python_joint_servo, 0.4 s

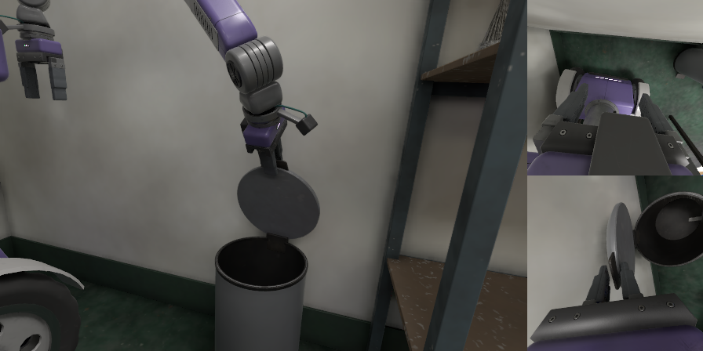R joints 35 74 -56 76 -72 -60 -36, 385 -604 513, 58 2 -82, -82 3 -57, 23. L joints -51 53 -21 128 1 13 35, 296 -24 630, 0 0 -100, 0 -100 0, 94. Torso joints 30. Camera -166 -799 642, 90 35 -26, 38 -92 5
right.servo_j([0.617, 1.291, -0.976, 1.320, -1.255, -1.048, -0.637])
right.gripper.move(0.023)
left.servo_j([-0.890, 0.928, -0.359, 2.236, 0.025, 0.224, 0.613])
left.gripper.move(0.094)
torso.move(0.030)

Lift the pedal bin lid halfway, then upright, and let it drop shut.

right.servo_j([0.645, 1.362, -1.035, 0.962, -1.507, -1.086, -0.151])
left.servo_j([-0.890, 0.928, -0.358, 2.235, 0.025, 0.225, 0.613])
